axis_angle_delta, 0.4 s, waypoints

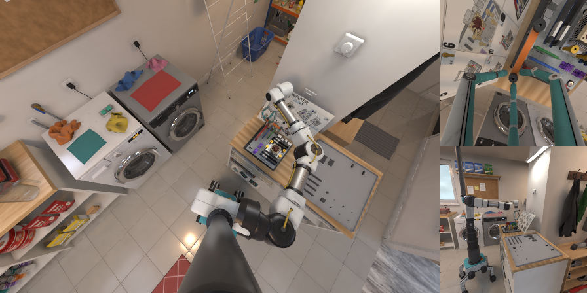R 712 -98 121, 0 0 -100, -91 41 0, 31, tips 0 -22 199, 20 11 199, -19 11 199. Base. Camera 38 15 1063, 33 14 -93, 37 -93 0

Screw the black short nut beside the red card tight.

position: -0.1 0.1 0.0; rotation: 0.00 0.00 1.00 47.0; gripper: 2.1; thumb: 0.0 0.6 0.0; index: -0.5 -0.3 0.0; middle: 0.4 -0.2 0.0
